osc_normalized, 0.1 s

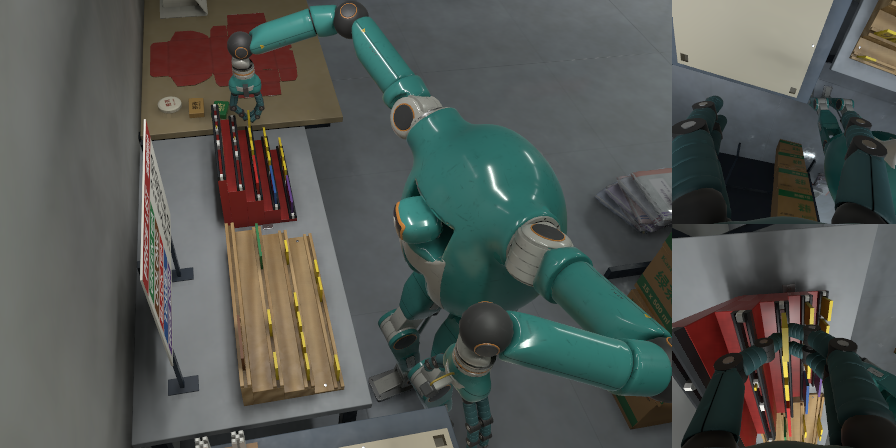R 325 -657 961, -1 0 -100, -97 25 1, 0, tips 0 -8 145, 12 10 146, -12 10 146. L 332 407 1155, 0 0 -100, 0 -100 0, 126, tips 0 75 145, 12 -74 147, -12 -74 147. Base. Camera 717 689 2083, -30 -58 -76, -90 42 4

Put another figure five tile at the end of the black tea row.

[0.000, -0.005, -0.010, 0.000, 0.000, 0.014, 1.00, 0.000, 0.000, 0.000, 0.000, 0.000, 0.000, 0.000, 0.000, 0.000, 0.000, 0.000, 0.000, 0.000, 0.000, 0.000, -1.00, 0.000, 0.000, 0.000, 0.000, 0.000, 0.000, 0.000, 0.000, 0.000, 0.000, 0.000, 0.000]
